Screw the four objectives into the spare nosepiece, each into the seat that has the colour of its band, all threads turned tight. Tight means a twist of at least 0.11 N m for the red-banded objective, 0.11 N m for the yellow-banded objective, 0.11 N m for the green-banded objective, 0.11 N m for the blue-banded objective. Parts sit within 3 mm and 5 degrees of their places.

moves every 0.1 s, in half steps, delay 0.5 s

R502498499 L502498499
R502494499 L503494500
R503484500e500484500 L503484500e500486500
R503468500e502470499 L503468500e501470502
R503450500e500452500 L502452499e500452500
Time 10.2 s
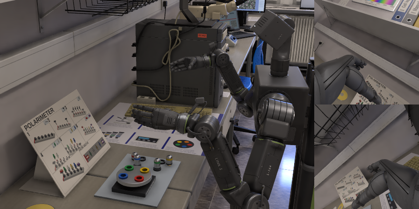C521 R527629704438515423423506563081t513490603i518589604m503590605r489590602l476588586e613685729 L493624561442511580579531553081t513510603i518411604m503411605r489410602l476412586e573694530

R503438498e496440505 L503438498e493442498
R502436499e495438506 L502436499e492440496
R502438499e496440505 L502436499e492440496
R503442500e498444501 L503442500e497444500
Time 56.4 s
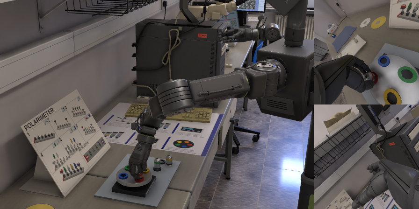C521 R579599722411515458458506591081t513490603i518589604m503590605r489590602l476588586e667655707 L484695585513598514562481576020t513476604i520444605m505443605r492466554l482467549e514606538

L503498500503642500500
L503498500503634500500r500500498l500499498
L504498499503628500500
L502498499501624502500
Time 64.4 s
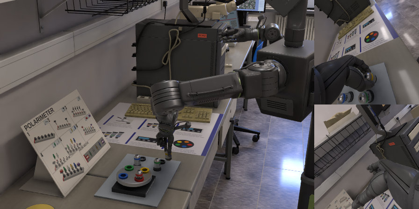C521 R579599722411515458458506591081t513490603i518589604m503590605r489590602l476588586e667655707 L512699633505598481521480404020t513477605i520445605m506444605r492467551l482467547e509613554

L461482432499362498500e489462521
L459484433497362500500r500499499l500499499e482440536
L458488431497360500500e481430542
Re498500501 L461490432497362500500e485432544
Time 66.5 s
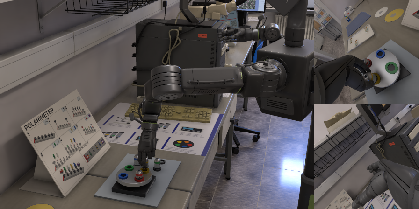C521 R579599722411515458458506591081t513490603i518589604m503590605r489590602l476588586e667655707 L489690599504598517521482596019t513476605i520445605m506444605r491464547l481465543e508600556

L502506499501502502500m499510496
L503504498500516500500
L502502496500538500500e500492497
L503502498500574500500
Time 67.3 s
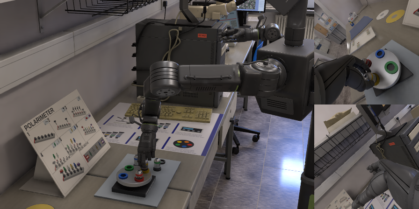C521 R579599722411515458458506591081t513490603i518589604m503590605r489590602l476588586e667655706 L489693599504600508523491597019t513477605i520445605m505445605r491464547l481465543e507599563

L504502502502642499500t498485495e544554366
L503502500503642498500e553550372
L502502499502642496500e555536388
L503502498501640492500
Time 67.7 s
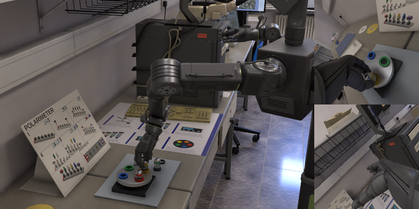C521 R579599722411515458458506591081t513490603i518589604m503590605r489590602l476588586e668655706 L489693599508600505568491573019t515476605i520445605m505445605r491464547l481465543e508597559

L503502498498640491500
L503502498498634491500
L503502498497626492500e498488501
L503500498496620495500e496504508
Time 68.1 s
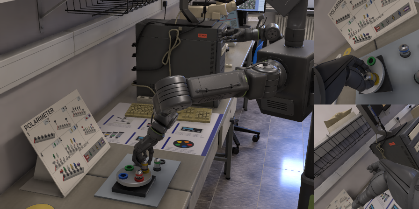C521 R579599721411516458458506591081t513490603i518589604m503590605r489590602l476588586e667655707 L489693600511599497599489501019t513476604i520445605m505444605r491464547l481465543e514605538

L503502498499618498500
L503502498499622498500
L502502496500630500500
L504502495500636500500
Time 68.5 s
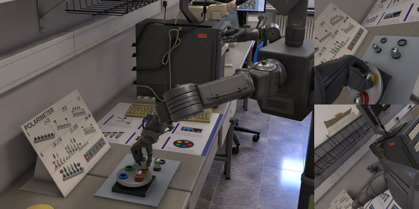C521 R579599722411515458458506591081t513490603i518589604m503590605r489590602l476588586e667655706 L489693600510599487568483429019t512476604i520445605m504444605r491464547l481465543e519605528

L504502495500640500500
L504502495499640498500
L502502496499642498500e470508573
L501502494499642498500
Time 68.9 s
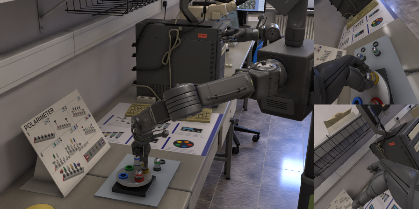C521 R579599722411515458458506591081t513490603i518589604m503590605r489590602l476588586e667655706 L489693599501598481507481402019t513477605i520445605m505444605r491464547l481465543e518606529

L501500494498642501500e474496572
L501502494498640501500e476486574
L499502496498640501500e479478569
L499500496498640501500e483470563
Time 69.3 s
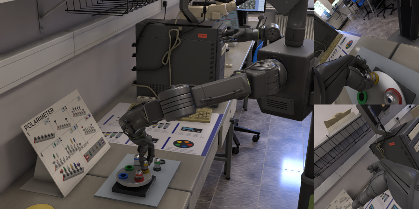C521 R579599722411515458458506591081t513490603i518589604m503590605r489590602l476588586e667655706 L489693599487598486435481426019t513477605i520445605m505444605r491464547l481465543e515610537

L498500497498642501500
L498500497498624501500e492476539
L499500498498582501500
L500500500498540501500
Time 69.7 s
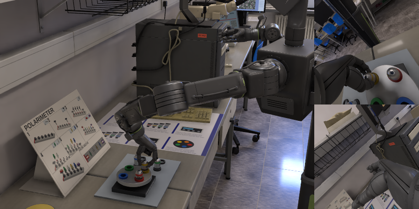C521 R579599722411515458458506591081t513490603i518589604m503590605r489590602l476588586e667655706 L489693599481598500402481497019t513478605i520446605m505445604r491464547l481465543e510610548

hold
L502500499500504500500
hold
hold
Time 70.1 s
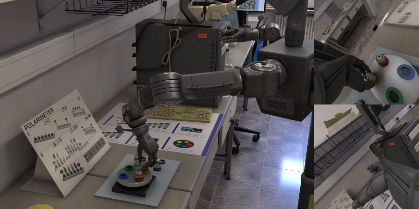C521 R579599722411515458458506591081t513490603i518589604m503590605r489590602l476588586e667655707 L489693599486598514429481568019t513478605i520446605m505445604r491464547l481465543e508605557

L503500500501498502500t499486496i499504499m500507497
L503502500501494502500t499494499i500502500m500503499
L503502500501484502500t500501500i500499500m500499500
L503502500500466500500t500501500i500499500
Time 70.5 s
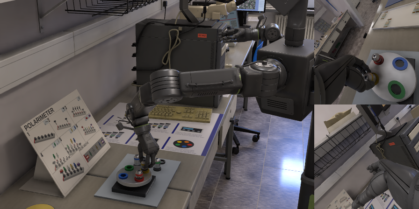C521 R579599722411515458458506591081t513490603i518589604m503590605r489590602l476588586e667655706 L489693599489598515442482580019t513478605i520446605m505445605r491464547l481465543e508604558

L503500500500426500500t500502500i500498500m500498501
L501500502500388500500t500502500i500498500m500497500e504512479
L501498502501362502500t500503500i500496500m500496500
L501498502503352500500
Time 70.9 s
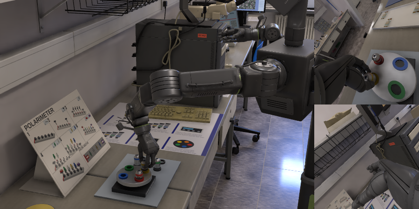C521 R579599722411515458458506591081t513490603i518589604m503590605r489590602l476588586e667655706 L489693599489598515441481579020t513478605i520446605m505445604r491464547l481465543e508604558

L501498502502350499500m500499500e513506445
L501496502502350499500r500501503l500501503
L500496503502350499500i500499500m500499500e520494434
L500496503503350500500r500502506l501502505
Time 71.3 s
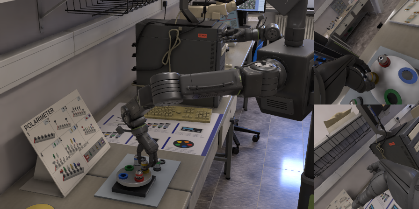C521 R579599722411515458458506591081t513490603i518589604m503590605r489590602l476588586e667655706 L489694599483598508413481545026t513481605i520443605m505442605r491464547l481465543e508606556

L500498500503350500500r500501503l500500503
L500498500503350500500m501500501e536500425
L500498500503356500500r500500502l500500501
L500498500503362500500
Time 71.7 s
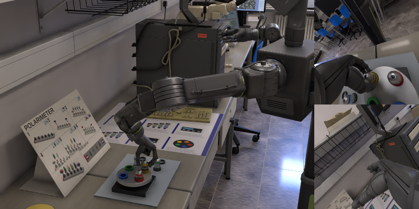C521 R579599722411515458458506591081t513490603i518589604m503590605r489590602l476588586e667655706 L489693599482598492409481462030t513483605i520440605m505440605r491465548l481465544e510607547

L501496502503368500500e527510459
L501496502503370500500r500500502l501500501
L500498500503366500500
L497498500501360502500
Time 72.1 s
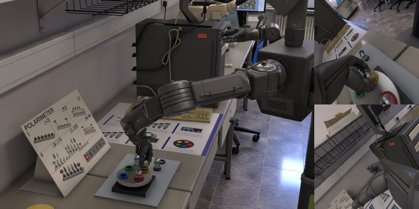C521 R579599722411515458458506591081t513490603i518589604m503590605r489590602l476588586e667655707 L489693599494598481471480406031t513483605i520440605m505439605r491466552l481466548e515606535

L497498500501352502500l500500501
L499498498501348502500
L499498498500348503500l500501501
L500498497500348503500e469518561
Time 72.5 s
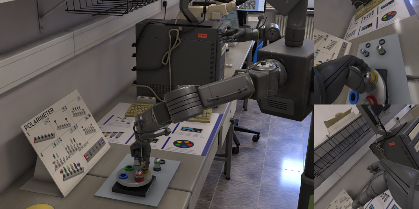C521 R579599722411515458458506591081t513490603i518589604m503590605r489590602l476588586e667655706 L489693599509598482545479413031t513483605i520439605m506439606r491466554l482467549e519607528

L502500496498348501500e462504576
L505500496498348501500e458480590
L505498496497348500500e458460600
L502496496497348500500e461446605
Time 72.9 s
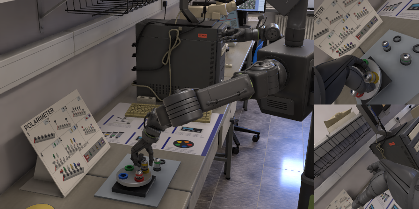C521 R579599722411515458458506591081t513490603i518589604m503590605r489590602l476588586e667655706 L489693599520598496595480476031t513483605i520439605m506439606r491466555l482467550e519610529

L502496496497370500500e474456582
L500496497497416500500
hold
L502498496
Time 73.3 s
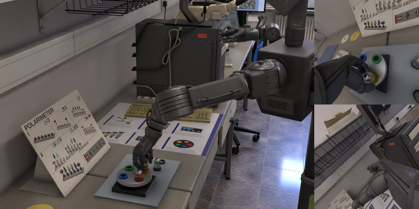C521 R579599722411516458458506591081t513490603i518589604m503590605r489590602l476588586e667655706 L489694599516598513579480558031t513483605i520439605m506439606r491466555l482467550e514611539

hold
hold
Lt500496500i500501501m500503500e497494510
Lt500494500i500504501m500506500
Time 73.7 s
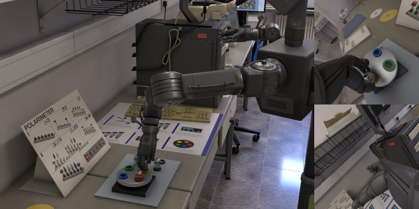C521 R579599722411515458458506591081t513490603i518589604m503590605r489590602l476588586e667655706 L489693600504598519525480595031t513483605i520439605m506439606r491466555l482467550e509604553

L502498499499502498500i500504500e495488514
L502498499499506498500t500494500i500507500m500506500e500486513
L502498499500518500500t500499500i500507500m500501499
L500498500500534500500t500498499i499501500m500503499
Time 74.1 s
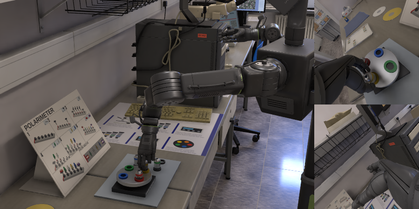C521 R579599722411515458458506591081t513490603i518589604m503590605r489590602l476588586e667655706 L489693599504598519523481595031t513483605i520439605m506439606r491466555l482467550e509604554

L500500500500572500500t501487496i498505498m499508497r500500499l501500499
L500500500500610500500t501478492i498509496m499512495r500500497l501500498
L501500502501638502500t501478492i499511496e516502435
Re498498501 L502500503501648502500t501476491i499512496m500513495l501500498e528528411
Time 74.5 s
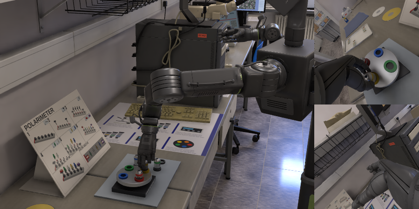C521 R579599722411515458458506591081t513490603i518589604m503590605r489590602l476588586e667655706 L489693599505598518525481595022t513478605i521443606m506443606r491466555l482467550e508602555

L502498503501650502500t501474490i498513496m500514494r500500498l501500498e538542398
L501498502500650500500t502472488i498514495m500517493r500500498e544540399
L503498500500650500500r500500498l500500498
L503498500502650499500t502472488r500500498l500500498
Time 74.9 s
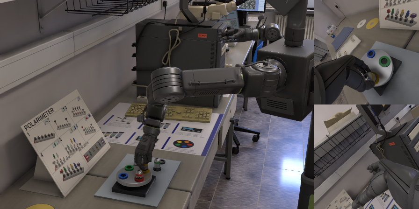C521 R579599722411515458458506591081t513490603i518589604m503590605r489590602l476588586e667655706 L489693599513598514563481575020t514477604i520444605m505444606r491466554l482467549e509601552

L504498502503648500500r500500498
L506498501503646500500
L506498501503638500500r500499498l500499498
L504498499503628500500e500504503
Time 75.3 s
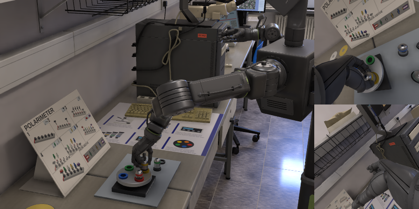C521 R578599721411516458458506591081t513490603i518589604m503590605r489590602l476588586e667655706 L489693599519598499598481500019t513476604i520445605m505444606r492466551l483467547e514606537

L503498498502626499500e494520512
L503498498502630499500
L503498498500638497500
L503498498500644497500r500499499l500499499
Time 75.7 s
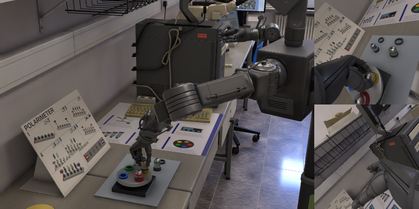C521 R578599722411516458458506591081t513490603i518589604m503590605r489590602l476588586e667655706 L489693599512598484563480425019t512476604i521445605m506443606r492467549l482467545e519605529

L503498498500650497500
L505498496500652497500e467512575
L505498496499652498500
L502498496499650498500e470498580
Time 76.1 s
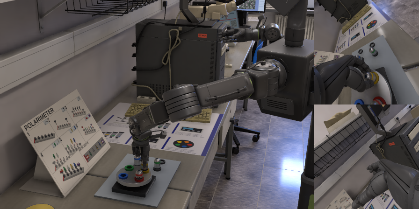C521 R579599722411515458458506591081t513490603i518589604m503590605r489590602l476588586e667655706 L489693599498598480495480402019t512476604i521445605m506443606r492466548l482466543e518607530

L502498496500650500500e474490578
L502498496500650500500e476470578
L501498494498650501500t504472488r499499500
L499498496498650501500e486470558
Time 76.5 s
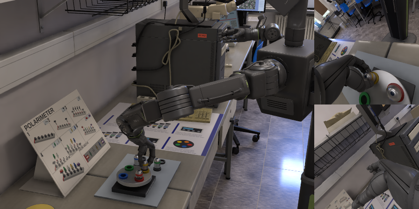C521 R579599722411515458458506591081t513490603i518589604m503590605r489590602l476588586e667655707 L489693599485598489422481441019t512476604i521445605m506443606r492465547l482465543e514611538

L500498497498632501500
L500498497498588501500
hold
hold
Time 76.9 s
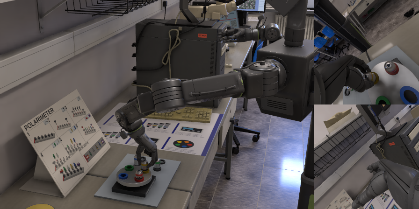C521 R579599722411515458458506591081t513490603i518589604m503590605r489590602l476588586e667655707 L489693599482598505404481522019t512476604i521445605m506443606r492465547l482465543e510609551

hold
hold
Lt502482494i498508498m499511496
L502498499501494502500t500497500i500501500m500502500
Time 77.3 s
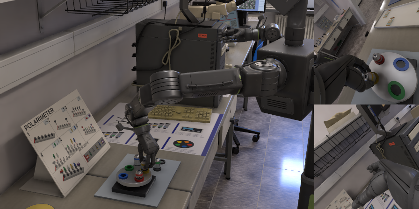C521 R579599722411515458458506591081t513490603i518589604m503590605r489590602l476588586e667655706 L489693599489598515441482578019t513476604i521445605m506444606r491464547l482465542e508605558

L502498499501482502500t500501500i500499500m500499500
L502498499502464499500t500501500i500499500m500498500
L503500500502426499500t501501500i500498500m500498500
L503500500500390500500t501502500i500498500m500497500e504512479
L503500500500362500500t501506500i500494500m500496500r500500501l500500501
L501498502500352500500t500504500i499495500m500497499r501503503l500501503e509504458
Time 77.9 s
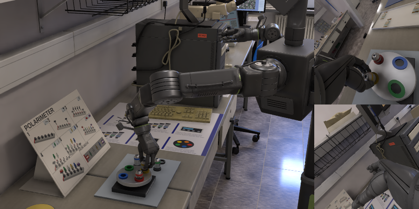C521 R579599722411515458458506591081t513490603i518589604m503590605r489590602l476588586e667655706 L489693599489598515442482579020t512477604i521445605m506444606r491464547l482465542e508605558

L501498502500350500500i499498500m499499499r500502505l501502506
L501498502500350500500r500501503
L501498502503350500500r500500502l500500502e521492431
L500498500503350500500r500500502l500500501
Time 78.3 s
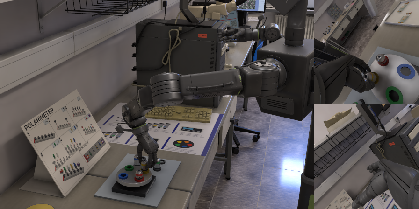C521 R579599722411515458458506591081t513490603i518589604m503590605r489590602l476588586e667655706 L489693599484598510418481554025t513479605i521442605m506441606r491464547l482465542e508606556

L500498500503350500500t500499500l500500502e530494427
L500498500503350500500l500500501
L500498500503356500500r500500502l500500501e531502439
L501498502503362500500l501500501e529502448
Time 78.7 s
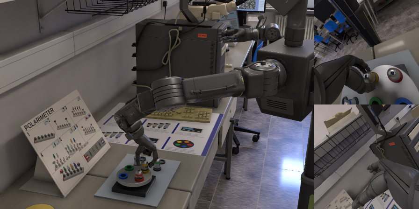C521 R579599722411515458458506591081t513490603i518589604m503590605r489590602l476588586e667655706 L489693599482598493406480473032t513483605i520439605m505438605r491466551l482467547e510607548

L501498502503368500500r500500502e526510458
L501496502503368500500
L500496500501366502500
L500496500501360502500
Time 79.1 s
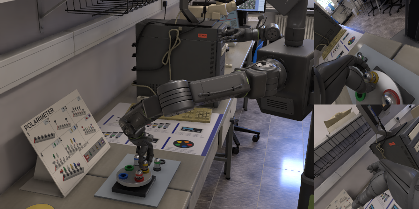C521 R579599722411515458458506591081t513490603i518589604m503590605r489590602l476588586e667655706 L489694599493598481461480410031t513483605i520439605m505438605r491466553l482467549e515606536

L497498500502354503500
L497498500501348504500
L498498497500346503500e473520551
L500498497500348503500
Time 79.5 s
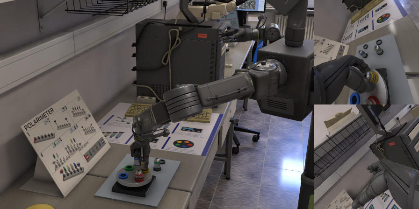C521 R579599722411515458458506591081t513490603i518589604m503590605r489590602l476588586e667655706 L489694599508598481536479409031t513482605i520439605m505438605r491466555l482467550e519607528

L502500496498348501500e462502576
L503500498497350500500e457476593
L503498498497348500500e455450609
L502496496497348500500e463442606
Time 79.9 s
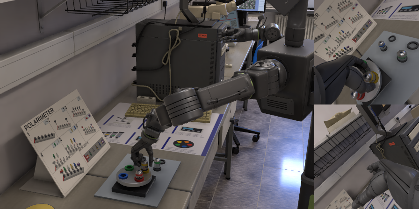C521 R579599722411515458458506591081t513490603i518589604m503590605r489590602l476588586e667655706 L489693599519598493592480466031t513482605i520439605m505438605r491466555l482467550e519610529

L502496496496370501500e476458584
L502496496496416501500
L502496496497460500500
hold
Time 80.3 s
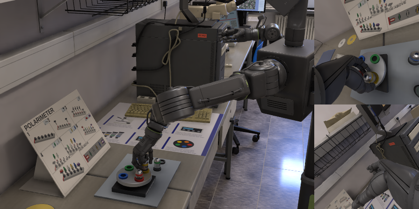C521 R579599722411516458458506591081t513490603i518589604m503590605r489590602l476588586e667655707 L489694599517598510585480549031t513482605i520439605m505438605r491466555l482467550e513611540

L500498497
hold
hold
hold
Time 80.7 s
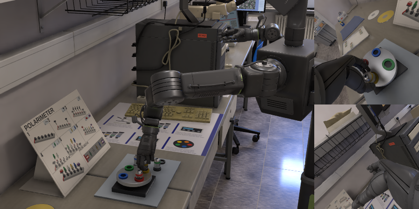C521 R579599722411515458458506591081t513490603i518589604m503590605r489590602l476588586e667655706 L489693599505598518528481594031t513482605i520439605m505438605r491466555l482467550e509603554

Lt500494500i500505500m500505500
L502498499500502500500
L502498499500504500500t500494500i500505500m500505500
L502498499500506500500t500499500i500505500m500505500
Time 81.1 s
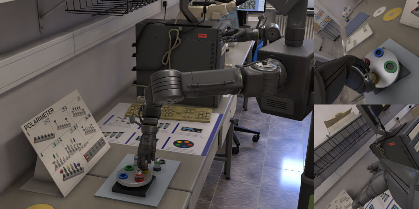C521 R579599722411515458458506591081t513490603i518589604m503590605r489590602l476588586e667655706 L489693599504598518523481596031t513482605i520439605m505438605r491466555l482467550e508603555

L502500499500516500500t500495498i499503499m500502499
L502500499500534500500t501483495i498507498m500507497r500500498l500500498e499492496
L500500500501572502500t502473490i498512496m500511495
L500498500502610499500t503470488i498514496m500513495r500500497e507482467
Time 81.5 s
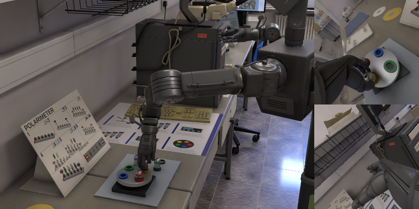C521 R579599722411515458458506591081t513490603i518589604m503590605r489590602l476588586e667655706 L489693599505598518523481595023t513478605i520443605m505442605r491466555l482467550e508603555

L501498502502636499500t502471488i498515495l501500498e515494441
Re500498503 L501500502502648499500m500514494r500500498e526520415
L501500502501650502500r500500498l501500498e538540398
L501498502501650502500r500500498l500500498e546542395
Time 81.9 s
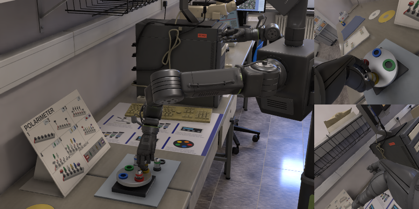C521 R579599722411515458458506591081t513490603i518589604m503590605r489590602l476588586e667655706 L489693599507598517535482592020t513477604i520444605m505444605r492466555l482467549e509603554

L503498500501650502500
L504498502502650499500r500500498l500500498
L504498502502650499500
L506498501503646500500
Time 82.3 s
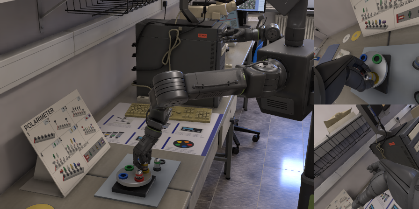C521 R579599722411515458458506591081t513490603i518589604m503590605r489590602l476588586e667655706 L489693599518598508589481541019t513476604i520444605m505443605r492466552l483467547e511602546

L504498499503638500500m499515494r500499498l500499499
L504498499503630500500e500504503
L502498499502630499500
L502498499502634499500
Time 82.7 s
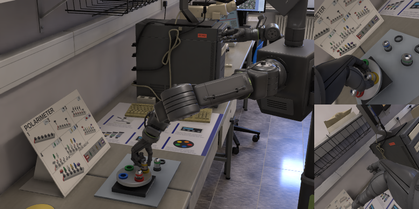C521 R579599722411515458458506591081t513490603i518589604m503590605r489590602l476588586e667655706 L489693599518598491589480458019t513476604i520444605m506443605r492467550l482467545e517607531

L503500498502640499500
L503500498502646499500
L503498498502648499500e468518567
L503498498500650497500
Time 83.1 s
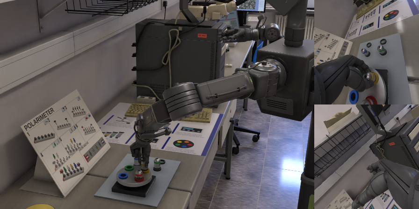C521 R579599722411515458458506591081t513490603i518589604m503590605r489590602l476588586e667655706 L489694599506598481531480407019t512476604i520444605m505443605r492466548l482466544e519605529

L503500498499650498500e469502579
L503500498499650498500
L503498498498652501500e473486581
L502498496497652500500
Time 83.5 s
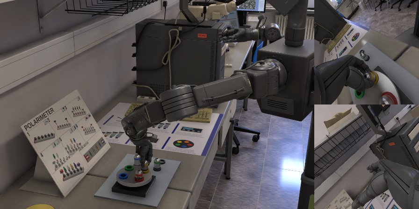C521 R579599722411515458458506591081t513490603i518589604m503590605r489590602l476588586e667655706 L489694599490598483453480414019t513475604i520444605m505443605r492466548l482466544e516609533

L500498497498652501500e480468573
L500498497497650500500
L500498497498628501500e492472539
L500498497498582501500
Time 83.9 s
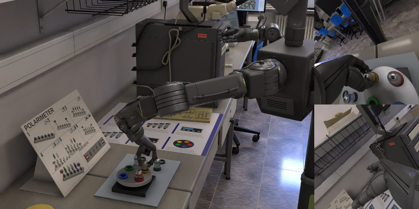C521 R579599722411515458458506591081t513490603i518589604m503590605r489590602l476588586e667655706 L489694599481598497404481481019t513476604i520444605m505443605r492466548l482466544e511610545

hold
hold
hold
L502498499500500500500
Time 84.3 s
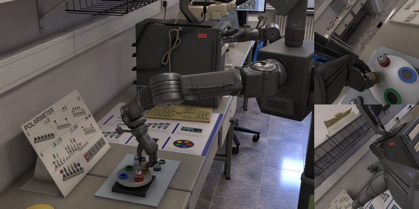C521 R579599722411515458458506591081t513490603i518589604m503590605r489590602l476588586e667655706 L489694599486598513424481562019t513476604i520444605m505444605r492466548l482466544e508606556

hold
hold
L502498499500498500500t501477491i499512496m500512495r500499500l500499499
L503498498500494500500t500491498i500505499m500505499
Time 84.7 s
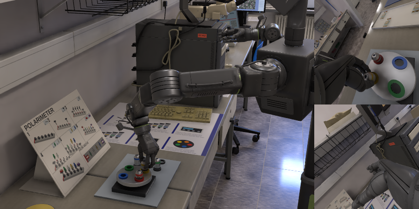C521 R579599722411515458458506591081t513490603i518589604m503590605r489590602l476588586e667655706 L489694599489598515442481580019t513476604i520444605m505444605r492466548l482466544e508604558

L503498498501482502500t500501500i500499500m500499500r500501500l500500501
L503498498501466502500t500501500r500501500l500501501
L503500500501428502500t500501500i499498500m500497500e501508492
L503500500500390500500t501501500i499497500m500497500
L501498502500362500500t501504499i500495500m500495500r500500501e507508467
L501498502502352499500t500505500m500497500r500500503l500500501
